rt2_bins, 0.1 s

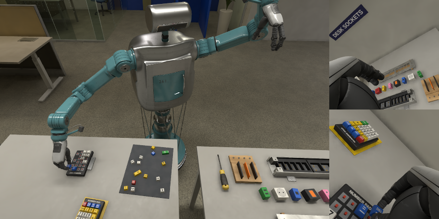R 378 -613 60, 0 0 -100, 92 -39 0, 2, tips 15 36 124, 16 61 125, 7 45 62. L 397 320 530, 0 0 -100, -100 0 0, 96, tips 15 12 123, 21 -106 124, 4 -106 125. Base. Camera 939 -332 819, -69 26 -68, 35 94 0

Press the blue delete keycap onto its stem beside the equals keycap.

0 127 128 124 128 128 125 255 129 131 127 128 126 127 128 128 128 128 128 128 128 128 128 0 128 128 128 128 128 128 128 128 128 128 128 128
